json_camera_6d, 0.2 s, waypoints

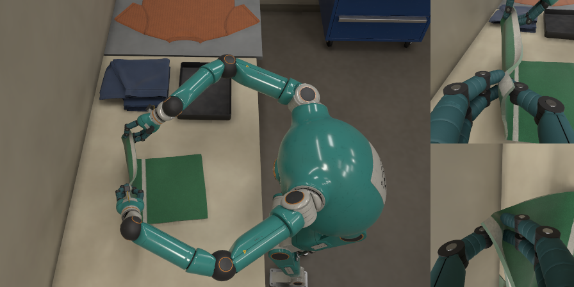R -328 -27 1807, -76 44 48, 65 39 66, 0, tips 0 -10 147, 12 6 148, -12 5 147. L -299 159 1650, -20 -42 89, 98 -10 18, 0, tips 0 8 146, 12 -5 147, -12 -5 148. Base. Camera 1651, 0 -58 -81
{"right": {"position": [-0.328, -0.027, 1.807], "rotation": [-0.102, -0.809, 0.579, 0.647, 0.388, 0.656], "gripper": 0.000, "thumb": [0.000, -0.010, 0.147], "index": [0.012, 0.006, 0.148], "middle": [-0.012, 0.005, 0.147]}, "left": {"position": [-0.299, 0.159, 1.650], "rotation": [-0.014, -0.903, -0.429, 0.979, -0.099, 0.177], "gripper": 0.000, "thumb": [0.000, 0.008, 0.146], "index": [0.012, -0.005, 0.147], "middle": [-0.012, -0.005, 0.148]}, "base": [0.000, 0.000, 0.000]}

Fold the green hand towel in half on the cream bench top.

{"right": {"position": [-0.327, -0.027, 1.807], "rotation": [-0.101, -0.811, 0.577, 0.650, 0.385, 0.655], "gripper": 0.000, "thumb": [0.000, 0.007, 0.139], "index": [0.012, -0.009, 0.141], "middle": [-0.012, -0.005, 0.142]}, "left": {"position": [-0.298, 0.158, 1.650], "rotation": [-0.005, -0.906, -0.423, 0.980, -0.089, 0.181], "gripper": 0.000, "thumb": [0.000, -0.008, 0.139], "index": [0.012, 0.006, 0.142], "middle": [-0.012, 0.007, 0.142]}, "base": [0.000, 0.000, 0.000]}
